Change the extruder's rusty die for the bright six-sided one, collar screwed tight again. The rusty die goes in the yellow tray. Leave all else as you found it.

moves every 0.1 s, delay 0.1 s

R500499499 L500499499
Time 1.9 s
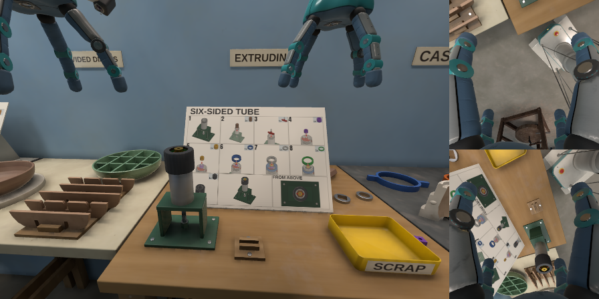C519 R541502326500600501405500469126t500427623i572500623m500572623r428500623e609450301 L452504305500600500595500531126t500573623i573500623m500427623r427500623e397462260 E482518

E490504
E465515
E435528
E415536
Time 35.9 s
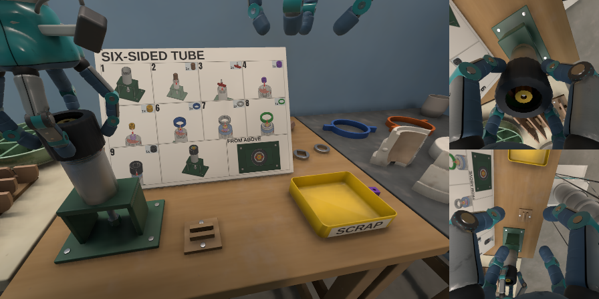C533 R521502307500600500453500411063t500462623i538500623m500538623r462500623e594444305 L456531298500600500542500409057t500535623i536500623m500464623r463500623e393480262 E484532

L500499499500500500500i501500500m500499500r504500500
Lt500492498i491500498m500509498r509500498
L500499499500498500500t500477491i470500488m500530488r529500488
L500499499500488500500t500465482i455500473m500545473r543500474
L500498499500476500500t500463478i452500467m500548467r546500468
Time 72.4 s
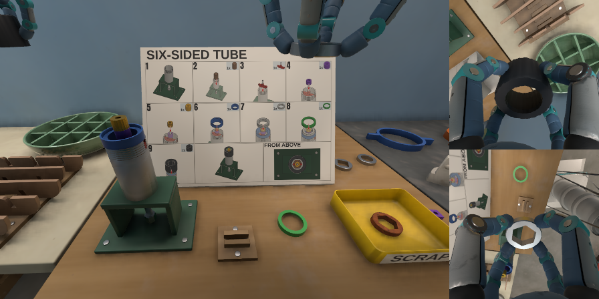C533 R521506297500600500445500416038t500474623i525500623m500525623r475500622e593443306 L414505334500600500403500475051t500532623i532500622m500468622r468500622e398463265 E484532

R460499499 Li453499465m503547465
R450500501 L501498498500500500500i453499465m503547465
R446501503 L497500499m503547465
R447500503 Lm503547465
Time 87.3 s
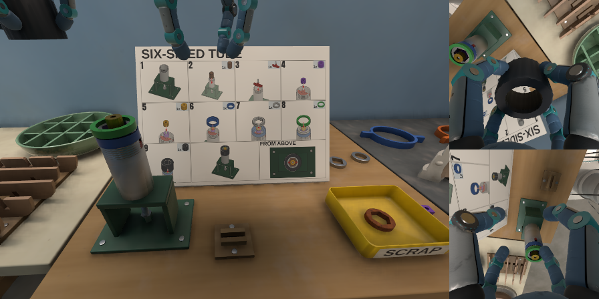C533 R498507315500600500446500416063t500462623i538500623m500538623r462500623e568447310 L445502317500600500401500485051t500532623i532500622m500467622r468500622e397462263 E484532

R550490522500500500500 L545493475500503500500m504546466
R549490522 L544495475500503500500m504546466
R547491521e540498489 L540496477500504499500m504546467
R538496516e530499490 L531500481500504499500m504546467
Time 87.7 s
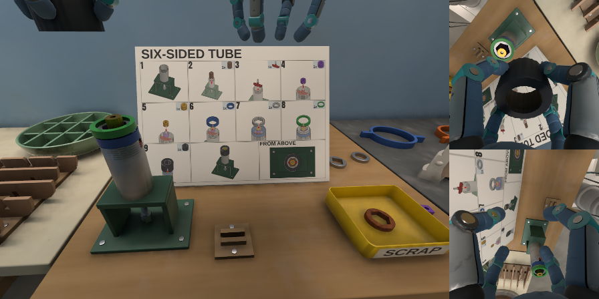C533 R517504323500600500446500416063t500462623i538500623m500538623r462500623e589447308 L461500308499600500401499489051t500532623i532500622m500467622r468500622e403457266 E484532

R526500510 L521503487500503500500m504546467
R512501505 L510503493m504546466
Lm504546466
L500499499m504546467
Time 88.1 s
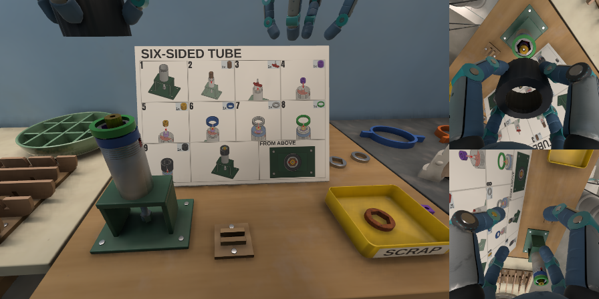C533 R529504329500600500446500416063t500462623i538500623m500538623r462500623e598447305 L471501302499600500400499493051t500532623i532500622m500467622r468500622e408457268 E484532

Lm504546467
Lm504546467
Lm504546466
L498507497m504546466
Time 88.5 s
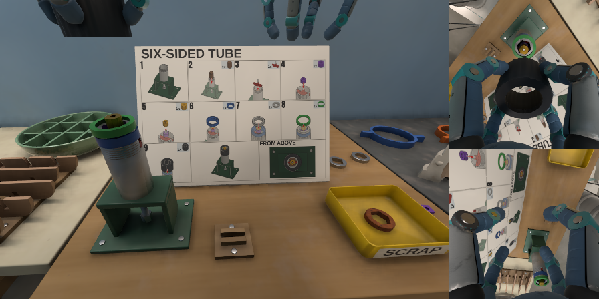C533 R529504329500600500446500416063t500462623i538500623m500538623r462500623e598447305 L471501302500600500400500493051t500532623i532500622m500467622r468500622e408457268 E484532

L496520494m504546467
L494532493500501499500m504546467
L494540494m504546467
L497537496500500500500m504546466
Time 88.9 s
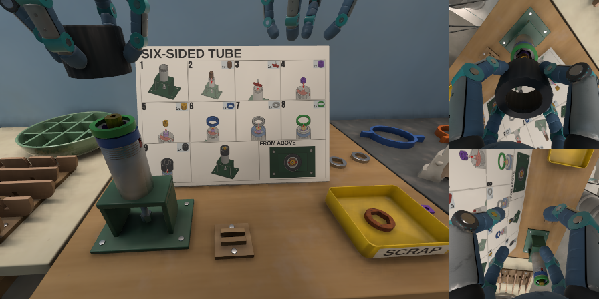C533 R529504329500600500446500416063t500462623i538500623m500538623r462500623e598447305 L469511300500600500400500494051t500532623i532500622m500467622r468500622e405461268 E484532

L500527498i453501464m504546466
L501518498m504546467
L500513498i453501465m504546467
L499507499m504546467
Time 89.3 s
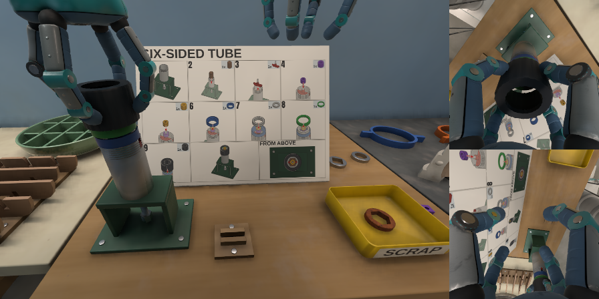C533 R529504329500600500446500416063t500462623i538500623m500538623r462500623e598447305 L469522299500600500400500494051t500532623i532500622m500467622r468500622e403469268 E484532

L500502499m504546466
Lm504546466
Lm504546466
Lm504546466
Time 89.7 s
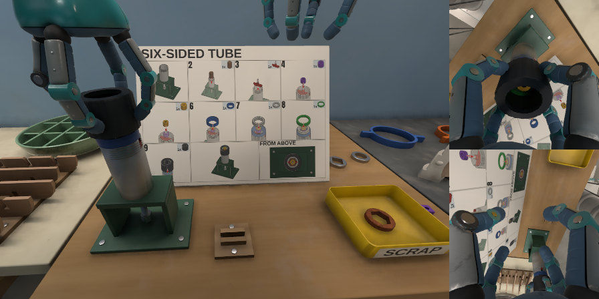C533 R529504329500600500446500416063t500462623i538500623m500538623r462500623e598447305 L469525299500600500400500494051t500532623i532500622m500467622r468500622e403470268 E484532

L500501500i453501465m504546466
L501504500i453501465m504546466
L501507500i453501465m504546466r544501469
L500509499i453501465m504546466r544501469
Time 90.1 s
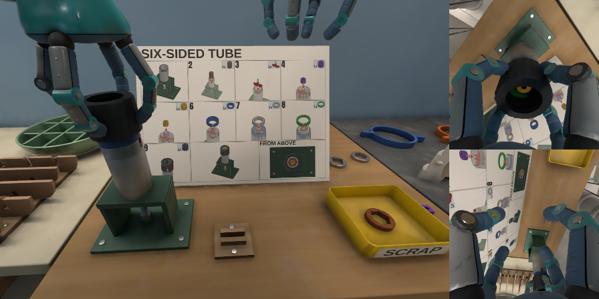C533 R529504329500600500446500416063t500462623i538500623m500538623r462500623e598447305 L469526299500600500400500494051t500532623i532500622m500467622r468500622e403470268 E484532

L500509499i454501467m504546467
L501506499i453501466m504546467r544501470
L501503500500508500500i453501465m504546467r544501470
L500500499500519500500i453501465m504546467r544501470
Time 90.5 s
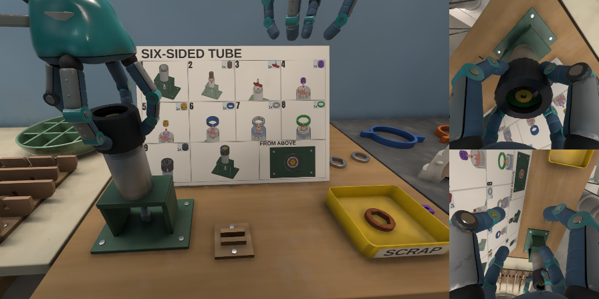C533 R529504329500600500446500416063t500462623i538500623m500538623r462500623e598447305 L469530300500600500400500495051t500532623i532500622m500467622r468500622e403473268 E484532

L500500499500534500500i453501466m504546467r544501470
L500500499500549500500i453501465m504546467r544501470
L500500499500557500500m504546467r544501470
L500500499500559500500i453501465m504546467r544501470
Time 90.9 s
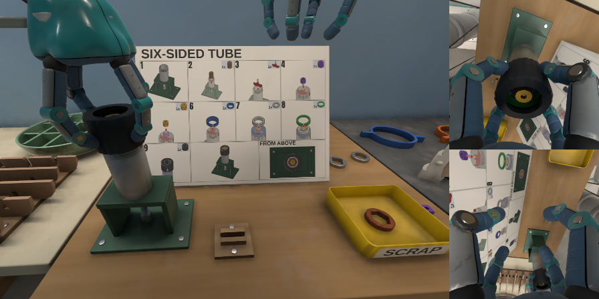C533 R529504329500600500446500416063t500462623i538500623m500538623r462500623e598447305 L469530300500600500413500550051t500532623i532500622m500467622r468500622e403473269 E484532

L500500499499560500500m504546467r544501470
L500500499499560500500m504546467r544501470
L500500499500560500500m504546467r544501470
L500500499500560500500m504546467r544501470
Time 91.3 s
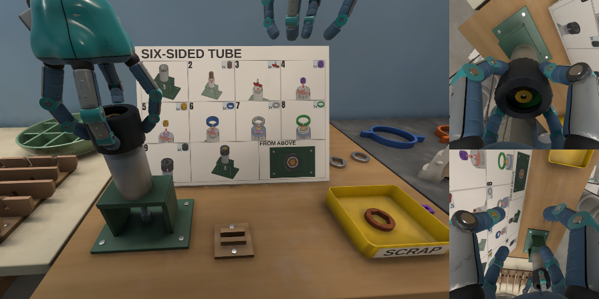C533 R529504329500600500446500416063t500462623i538500623m500538623r462500623e598447305 L469530300500600500482500598051t500532622i532500622m500467622r468500622e404473269 E484532

L500500499499559500500m504546467r544501470
L500500499499559500500i453501465m504546466
L500500499500560500500m504546467r544501470
L500500499500560500500m504546467r544501470
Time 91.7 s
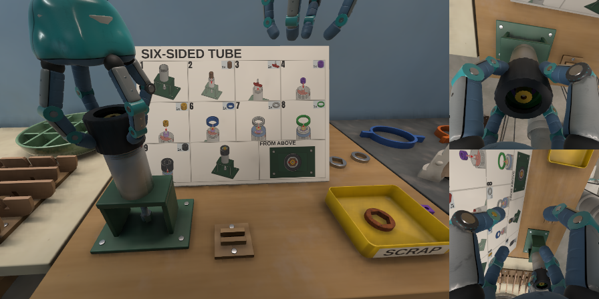C533 R529504329500600500446500416063t500462623i538500623m500538623r462500623e598447305 L469530300500600500555500583051t500532622i532500622m500467622r468500622e403474269 E484532

L500500499500559500500m504546467r544501470
L500500499499559500500i453501465m504546466
L500500500500560501500m504546467r544501470
L500500500500560501500m504546467r544501470
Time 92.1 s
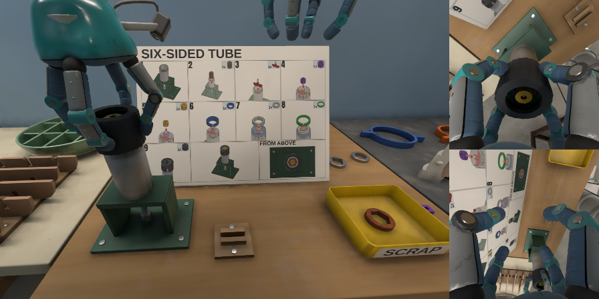C533 R529504329500600500446500416063t500462623i538500623m500538623r462500623e598447305 L469530300501600500599499511051t500532623i532500622m500467622r468500622e403474269 E484532

L500500499500559500500i453501465m504546467r544501470
L500500500500559500500i453501465m504546467r544501470
L500500500500559500500m504546467r544501470
L500500500500559500500i453501465m504546467r544501470
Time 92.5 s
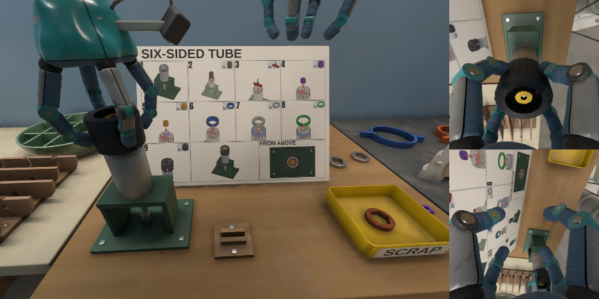C533 R529504329500600500446500416063t500462623i538500623m500538623r462500623e598447305 L469530300501600500564500423051t500532623i532500622m500467622r468500622e403474269 E484532

L500500500500559500500i453501465m504546466r544501469
L500500500500559500500i453501465m504546467r544501469
L500500499500560500500i453501466m504546467r544501470
L500500499500559500500i453501466m504546467r544501470
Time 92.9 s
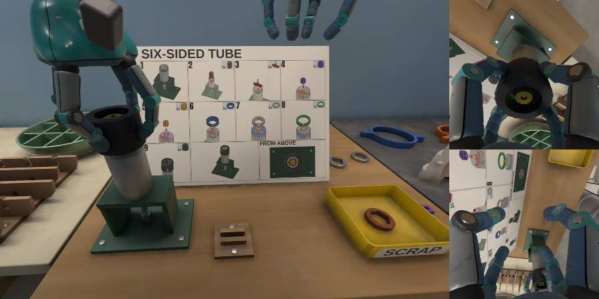C533 R529504329500600500446500416063t500462623i538500623m500538623r462500623e598447305 L469530300500600500482500402051t500532623i532500622m500467622r468500622e403474269 E484532

L500500500500551500500i453501466m504546467r544501470
L500500499500540500500t500468485i454501468m503545469r543501472
L500500499500525500500t500483495i474501490m502526490r524501491
L500500499500510500500t500501500i500500501m500500501r501500500
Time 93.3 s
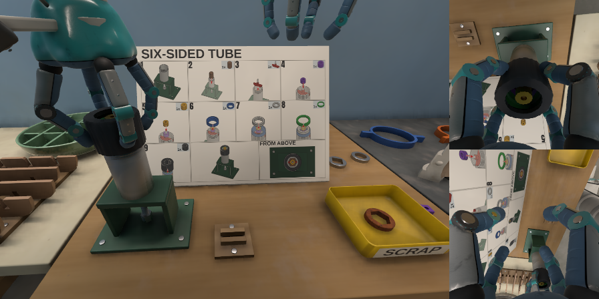C533 R529504329500600500446500416063t500462623i538500623m500538623r462500623e598447305 L469530300500600500424500435051t500532623i532500622m500467622r468500622e403474269 E484532

Lt500502500i501500500m500499500r499500500
L500500499500500500500t500503500i502500500m500498500r498500500
L501501499500493500500t500503500i503500500m500497500r497500500
L501500499500481500500t500505500i505500500m500495500r495500500
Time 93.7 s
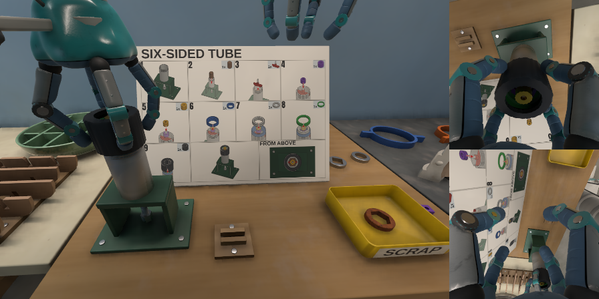C533 R529504329500600500446500416063t500462623i538500623m500538623r462500623e598447305 L469531300500600500421500438057t500535623i535500623m500465623r465500622e403474269 E484532

L500498499500467500500r494500500
L500497499500454500500t500503500r496500500
L500498500501447500500r498500500
L500498500501445501500r500500501
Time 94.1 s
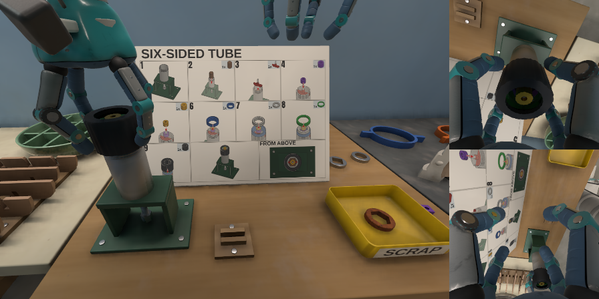C533 R529504329500600500446500416063t500462623i538500623m500538623r462500623e598447305 L469531300500600500465500406066t500539623i539500623m500460623r460500622e403475269 E484532

L500498499500444500500r500500501
L501499499500444500500
L500499499500444500500
L500499499500444500500
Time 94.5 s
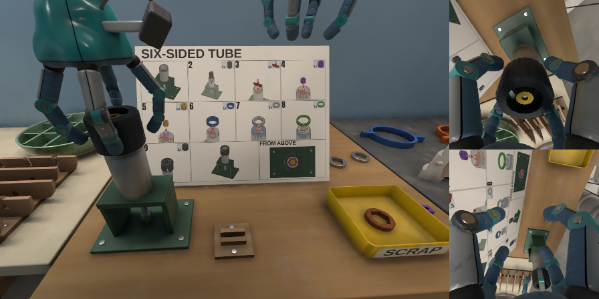C533 R529504329500600500446500416063t500462623i538500623m500538623r462500623e598447305 L469531300500600500545500411066t500540623i540500623m500460623r460500623e404475269 E484532

L500498499500444500500
L500498499500444500500
L500499499501444501500
L500499499501445501500
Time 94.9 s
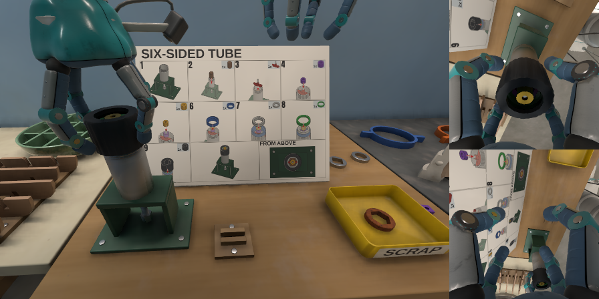C533 R529504329500600500446500416063t500462623i538500623m500538623r462500623e598447305 L469530300500600500593499464066t500540623i540500623m500460623r460500623e404475269 E484532

L501499499500445500500e500496500
L501498499500444500500
L500498499500444500500
L500499499501444500500
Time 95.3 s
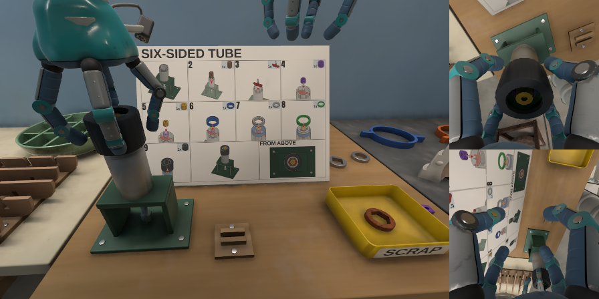C533 R529504329500600500446500416063t500462623i538500623m500538623r462500623e598447305 L469530300500600499585500553066t500540623i540500623m500460623r460500623e404473269 E484532

L500499499501444500500
L501499499500444500500
L501498499500444500500
L500498499500445501500
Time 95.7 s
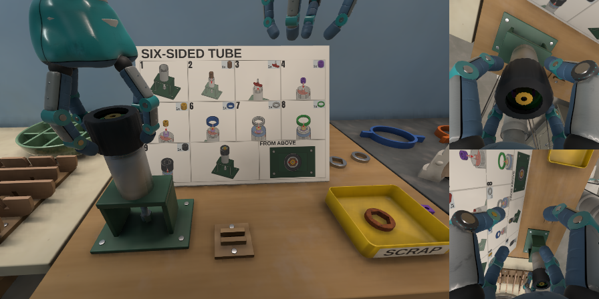C533 R529504329500600500446500416063t500462623i538500623m500538623r462500623e598447305 L469531300500600500518500598066t500540623i540500623m500460623r460500623e403473269 E484532

L500498499500445501500
L500499499500444500500r501500500
L500499499501451500500t500495500i496500500m500504500r505500500
L500499499501463500500
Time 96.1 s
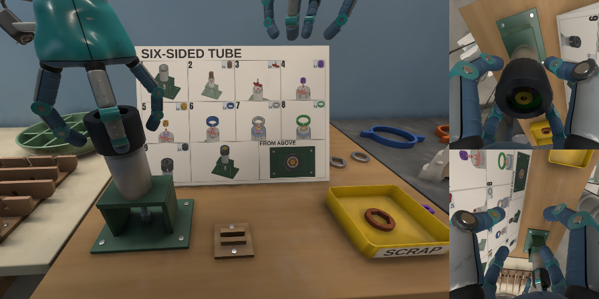C533 R529504329500600500446500416063t500462623i538500623m500538623r462500623e598447305 L469530300500600500448500586066t500540623i540500623m500460623r460500623e404473269 E484532

L501498499500477500500i496500500m500504500r505500500
L501498499500490500500t500495500i496500500m500504500r505500500
Li496500500m500504500r505500500
L500499499t500501500i496500500m500504500r502500500
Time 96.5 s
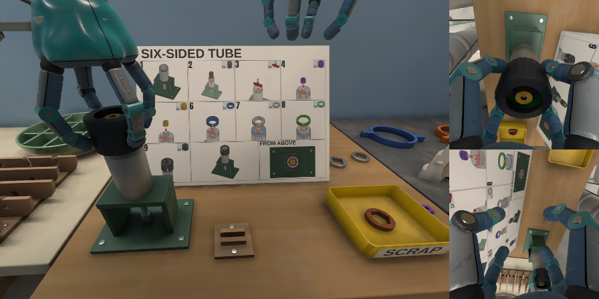C533 R529504329500600500446500416063t500462623i538500623m500538623r462500623e598447305 L469530300500600500420500560057t500535623i536500623m500465623r465500623e404473269 E484532

Lt500497500r504500499
L500499499500507500500t500481494i476500492m500524492r526500490
L500499499500519500500t500468485i459500478m500541478r542500476
L500499499500533500500t500463478i452500467m500547467r548500465
L500499499500546500500t500464479i453500468m500547468r547500466
